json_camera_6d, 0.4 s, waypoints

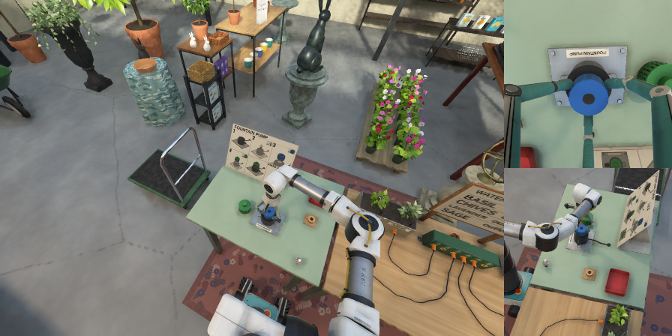R 92 236 1080, 0 59 81, -52 -69 50, 56, tips 0 -33 198, 29 18 199, -30 18 200. Base. Camera 1106, 0 -59 -80
{"arm": {"position": [0.092, 0.236, 1.080], "rotation": [-0.852, 0.423, -0.310, -0.524, -0.686, 0.505], "gripper": 0.056, "thumb": [0.000, -0.033, 0.198], "index": [0.029, 0.018, 0.199], "middle": [-0.030, 0.018, 0.200]}, "base": [0.000, 0.000, 0.000]}

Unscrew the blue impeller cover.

{"arm": {"position": [0.092, 0.236, 1.080], "rotation": [-0.852, 0.422, -0.309, -0.523, -0.685, 0.507], "gripper": 0.066, "thumb": [0.000, -0.039, 0.199], "index": [0.033, 0.020, 0.199], "middle": [-0.033, 0.020, 0.199]}, "base": [0.000, -0.001, 0.000]}
